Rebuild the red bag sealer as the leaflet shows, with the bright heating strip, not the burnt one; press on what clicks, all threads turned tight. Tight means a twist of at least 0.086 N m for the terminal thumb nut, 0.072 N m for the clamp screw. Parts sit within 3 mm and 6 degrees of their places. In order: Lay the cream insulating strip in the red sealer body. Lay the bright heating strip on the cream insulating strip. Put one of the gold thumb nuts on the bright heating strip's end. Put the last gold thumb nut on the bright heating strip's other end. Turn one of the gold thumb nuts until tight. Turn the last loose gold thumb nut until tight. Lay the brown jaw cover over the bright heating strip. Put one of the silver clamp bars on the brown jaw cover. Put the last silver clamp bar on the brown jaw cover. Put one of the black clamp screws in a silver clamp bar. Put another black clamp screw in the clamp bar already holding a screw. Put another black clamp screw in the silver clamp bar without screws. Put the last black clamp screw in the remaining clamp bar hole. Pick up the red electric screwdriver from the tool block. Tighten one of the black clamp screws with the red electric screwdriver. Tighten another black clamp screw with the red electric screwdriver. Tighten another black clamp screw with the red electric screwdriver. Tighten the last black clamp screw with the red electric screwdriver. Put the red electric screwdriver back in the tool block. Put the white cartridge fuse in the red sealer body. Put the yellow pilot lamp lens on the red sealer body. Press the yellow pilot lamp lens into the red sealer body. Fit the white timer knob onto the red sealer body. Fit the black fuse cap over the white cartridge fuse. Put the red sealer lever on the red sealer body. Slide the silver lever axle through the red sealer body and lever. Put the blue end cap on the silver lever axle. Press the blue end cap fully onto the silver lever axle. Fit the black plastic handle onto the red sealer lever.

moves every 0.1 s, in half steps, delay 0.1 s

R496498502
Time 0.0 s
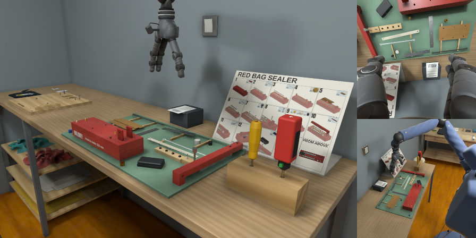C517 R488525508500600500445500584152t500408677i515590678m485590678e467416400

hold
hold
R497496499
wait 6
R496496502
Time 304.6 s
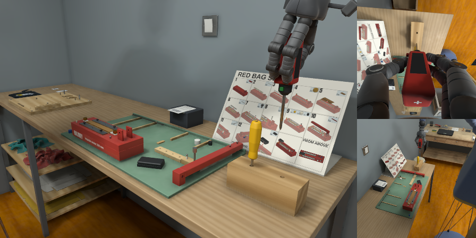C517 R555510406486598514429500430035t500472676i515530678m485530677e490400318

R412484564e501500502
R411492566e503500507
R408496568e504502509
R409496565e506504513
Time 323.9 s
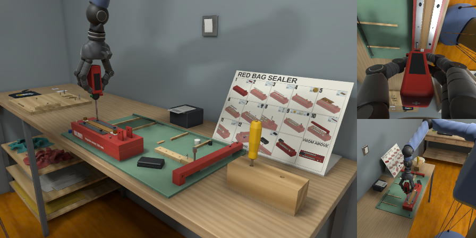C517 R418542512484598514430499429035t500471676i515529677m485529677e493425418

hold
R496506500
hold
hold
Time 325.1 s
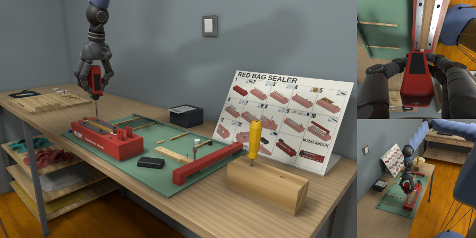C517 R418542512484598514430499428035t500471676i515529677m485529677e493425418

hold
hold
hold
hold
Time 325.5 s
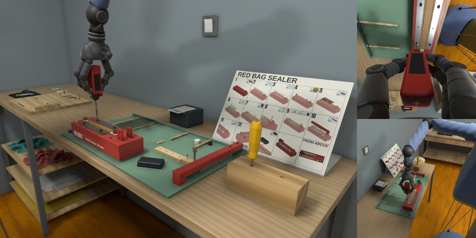C517 R418542512484598514431499428035t500471676i515529677m485530677e493425418

hold
hold
hold
hold
hold
R496508500
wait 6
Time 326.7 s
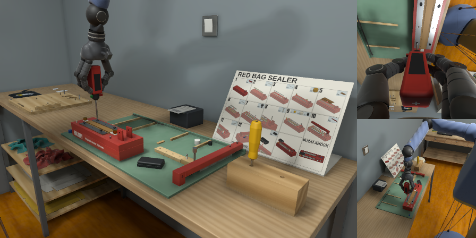C517 R418542512484598514431499428035t500471676i515529677m485530677e492425418

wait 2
R497502499
R497498499
hold
R496498500500502500500
R496496500500494500500
R496496500500488500500
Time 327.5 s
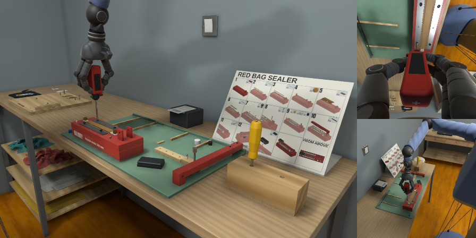C517 R418542512484598514431499427035t500471676i515529677m485529677e492425419

R496490500500492500500
R496484500
R496482500
R498484501
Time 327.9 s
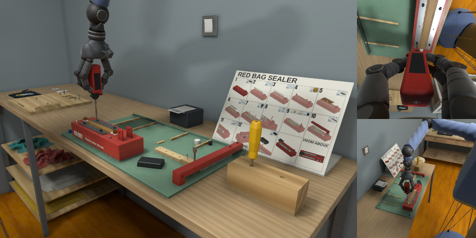C517 R418541512484598513435499424035t500471676i515529678m485529677e492423419

R498490501
hold
hold
hold
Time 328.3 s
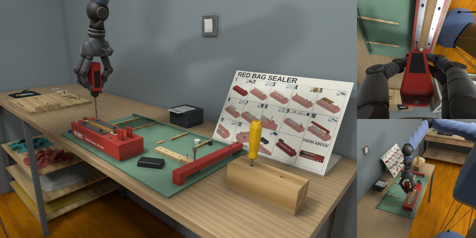C517 R418539512483598513435499424035t500471676i515529678m485529677e493422418

R481492487500504500500
R466486474500508500500e503496492
R458484464502510499500e503494492
R455486463502510499500
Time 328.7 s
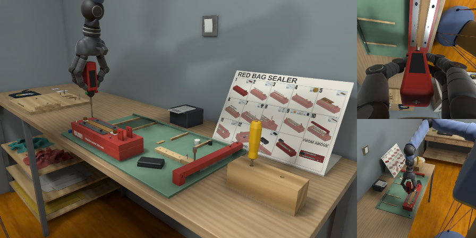C517 R412538507484598514431500427035t500471676i515529678m485529677e493422417

R463496473500508500500
R475504483
R486504493
hold
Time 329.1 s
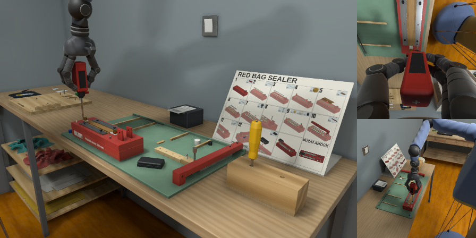C517 R407538503485598515429500430035t500471676i515529678m485529677e493423417

hold
R497496499
hold
hold
hold
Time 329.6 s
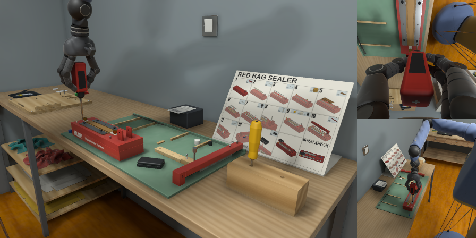C517 R407538502485598515429499430035t500471676i515529678m485529677e493423417

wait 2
R503502497
R507506492
R505506496
R500504500
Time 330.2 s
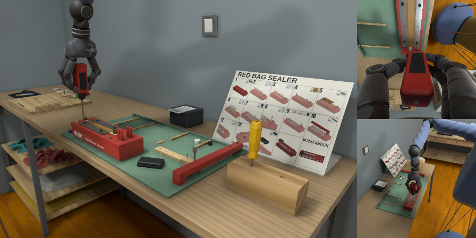C517 R409540501485598515429499430035t500471676i515529678m485529677e493424416

R496504502
R496506500
R497506499
R497508499
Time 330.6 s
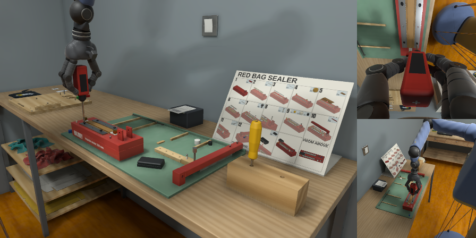C517 R409541502485598515429500430035t500471676i515529678m485529677e493425416

hold
hold
R498508501
hold
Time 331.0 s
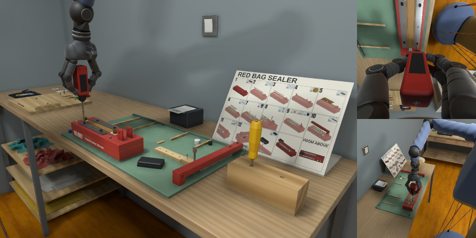C517 R409541502485598515429500430035t500471676i515529677m485529677e493426416

hold
hold
hold
hold
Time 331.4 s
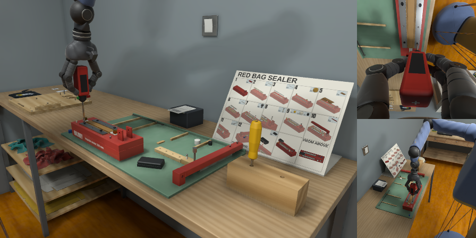C517 R409542502485598515429499430035t500471676i515529677m485529677e493426416

R496506500
hold
hold
hold
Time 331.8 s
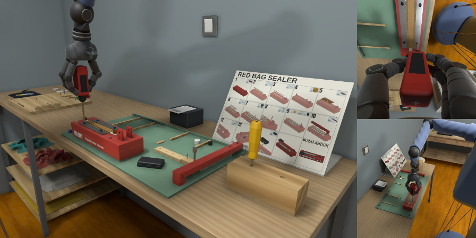C517 R409542502485598515429500430035t500471676i515529677m485529677e493426416

hold
R497506499
hold
hold
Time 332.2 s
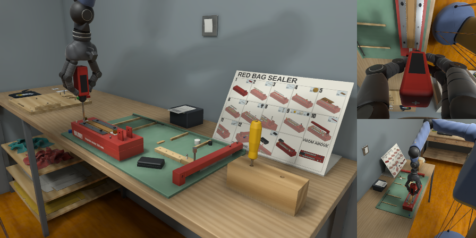C517 R409542502485598515429499430035t500471676i515529677m485529677e493426416

R496506500
hold
hold
hold
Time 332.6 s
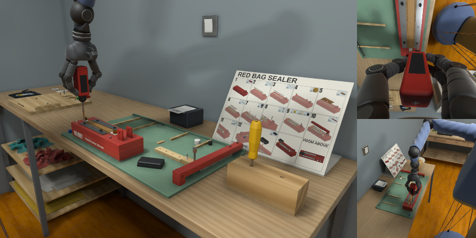C517 R409542502485598515429499430035t500471676i515529677m485529677e493426416

hold
hold
hold
R496506500
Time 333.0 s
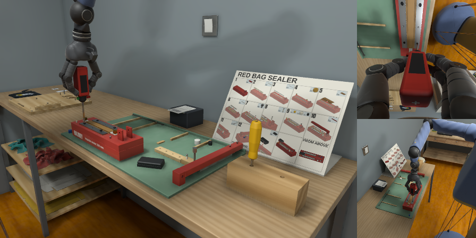C517 R409542502485598515429499430035t500471676i515529677m485529677e493426416

hold
hold
hold
hold
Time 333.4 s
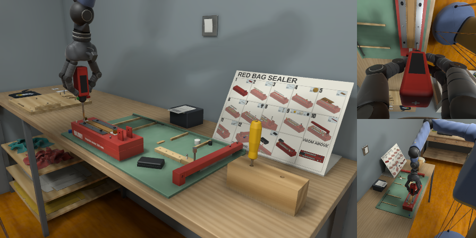C517 R409542502485598515429499430035t500471676i515529677m485529677e493426416

hold
R497506497
Ri500476492m500477493
hold
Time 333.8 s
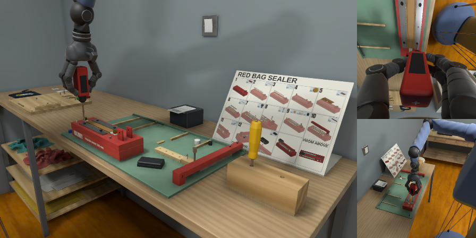C517 R409542502485598515429500430035t500471676i515529677m485529677e493426416

R496506500
hold
hold
hold
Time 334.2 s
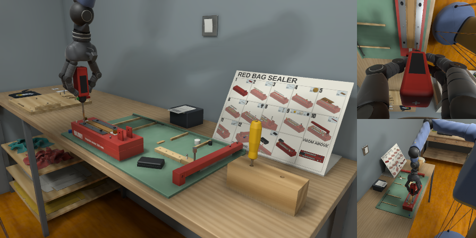C517 R408542502485598515429500430035t500471676i515529677m485529677e493426416

hold
hold
hold
hold
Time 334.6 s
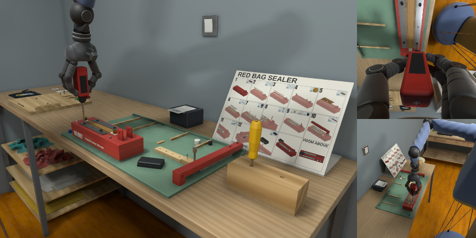C517 R408543502485598515429500429035t500471676i515529677m485530677e493427416

R498506501
hold
R498506501
hold
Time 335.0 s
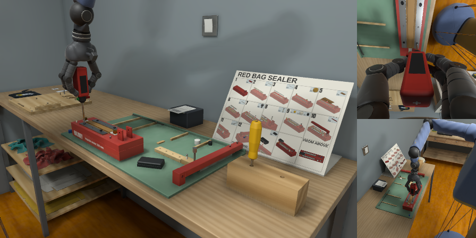C517 R408543502484598515430500428035t500471676i515529677m485530677e493427416

hold
hold
hold
hold
R497508499
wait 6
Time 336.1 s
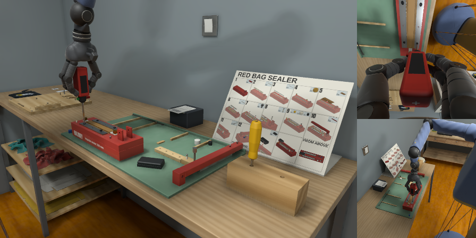C517 R408543502484598515430500429035t500471676i515529677m485530677e493427416

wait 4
R496504500
R496500500
R497498499
hold
R496498500499494498500
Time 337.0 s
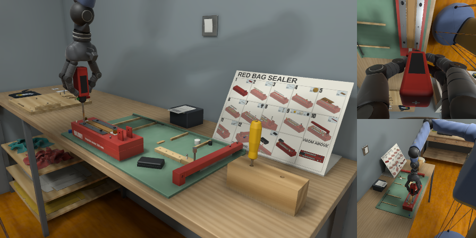C517 R408542502484598515430499429035t500471676i515529677m485530677e493426416

R495496502499488498500
R496492502500492500500
R498486501
R497482499
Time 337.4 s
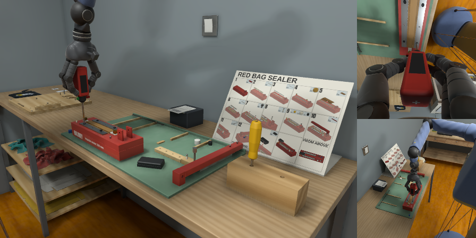C517 R408541502484598513434499425035t500471676i515529677m485529677e493425416

R497482499
Re504486498
R496494502
hold
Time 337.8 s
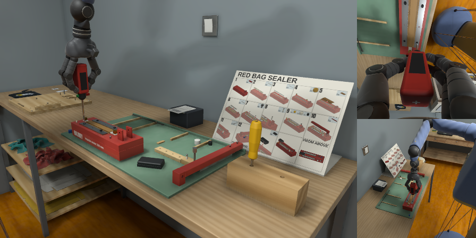C517 R408539502484598514434500425035t500471676i515529677m485529677e493423417

hold
hold
hold
R516494482
R534490463499504498500
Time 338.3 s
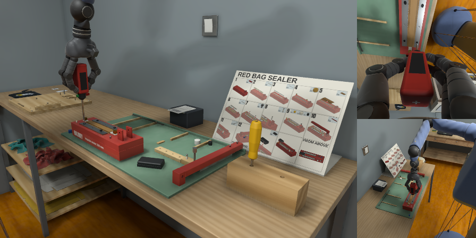C517 R410539500484598513434500425035t500471676i515529677m485529677e494423414

R550488445499506498500
R556488435499508498500
R558488434499508498500
R550490445499506498500e515488416
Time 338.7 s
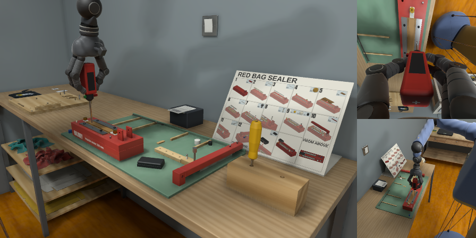C517 R422537487486598514430500428035t500471676i515529677m485529677e499421396

R538498459499504498500e511494436
R523506474e508504455
R509504487e504506474
Re501500488
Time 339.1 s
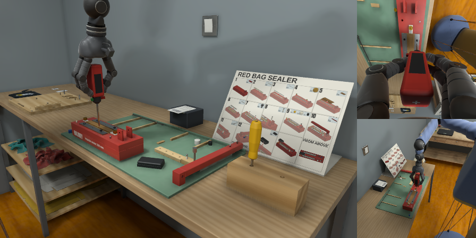C517 R429539481487598514429500430035t500471676i515529677m485529677e500420386

hold
hold
R497498499
R497498499500502500500
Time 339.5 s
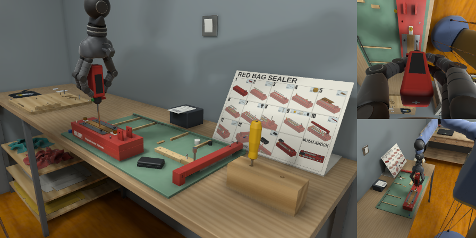C517 R429538480487598514429501430035t500471676i515529677m485529677e500420386

hold
hold
R501500497
R503504497
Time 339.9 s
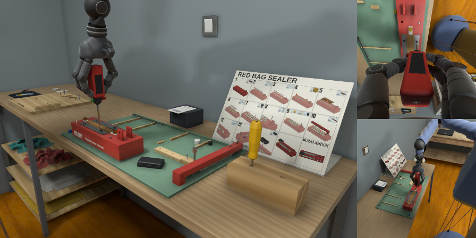C517 R429539480487598514428500430035t500471676i515529677m485529677e500420386

R501506497
R499504498
R498504501
R498504501
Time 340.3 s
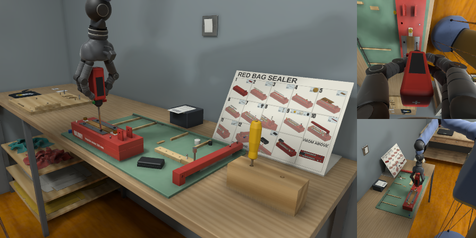C517 R430541480487598514428500430035t500471676i515529677m485529677e500422385

R496506500
R497508499
R497508499
hold
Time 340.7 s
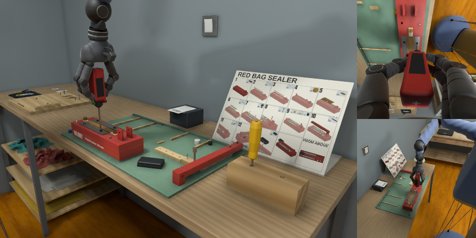C517 R430541480487598515428501430035t500471676i515529677m485529677e500422385

hold
hold
hold
R496508500
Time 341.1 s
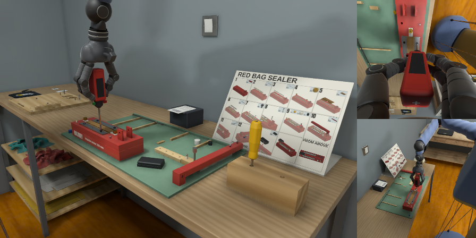C517 R430542480487598515428501430035t500471676i515529677m485529677e500423385

hold
hold
hold
hold
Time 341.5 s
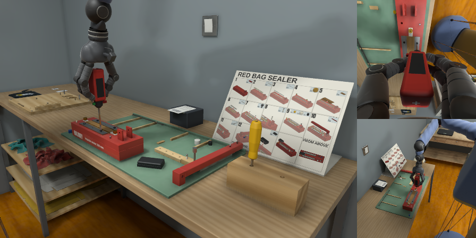C517 R430542480487598515428501430035t500471676i515529677m485529677e500423385

hold
hold
hold
hold
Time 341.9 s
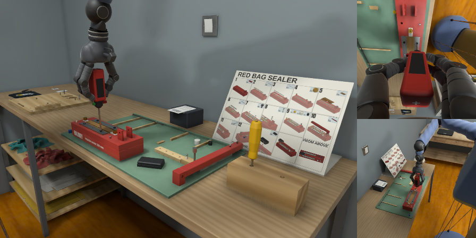C517 R430542480487598515428501430035t500471676i515529677m485529677e500423385

hold
hold
hold
R496506500
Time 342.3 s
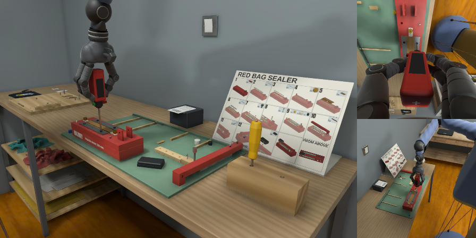C517 R430542480487598515428501430035t500471676i515529677m485529677e500423385

hold
R497506499
hold
hold
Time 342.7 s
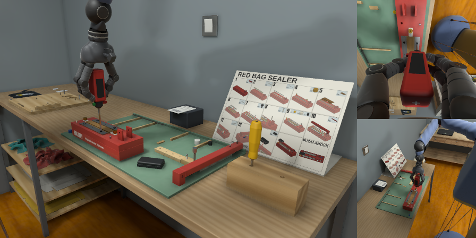C517 R430542480487598515428501430035t500471676i515529677m485529677e500423385

R496506500
hold
hold
hold
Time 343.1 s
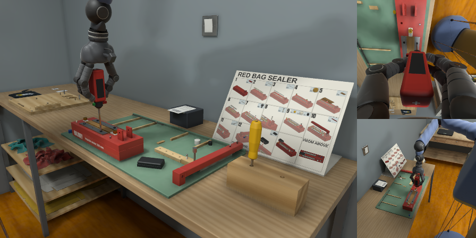C517 R430542480487598515428501430035t500471676i515529677m485529677e500423385

hold
R497506499
hold
R496506500
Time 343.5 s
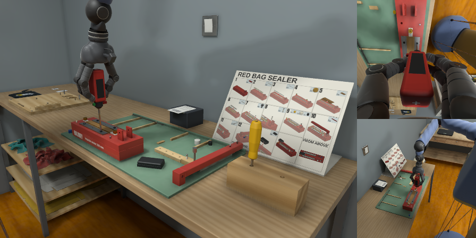C517 R430542480487598515428501430035t500471676i515529677m485529677e500423385

hold
hold
hold
hold
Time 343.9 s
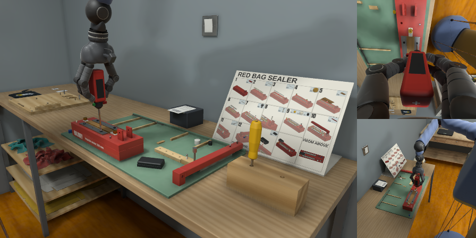C517 R430542480487598514428501430035t500471676i515529677m485529677e500423385

R497506499
hold
hold
R496506502
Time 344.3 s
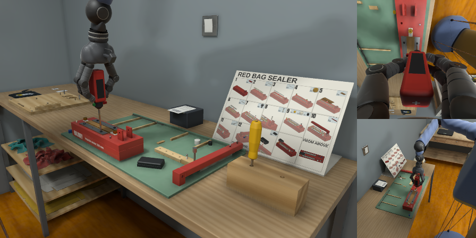C517 R430543480487598514428501430035t500471676i515529677m485529677e500423385

hold
R496506500
hold
hold
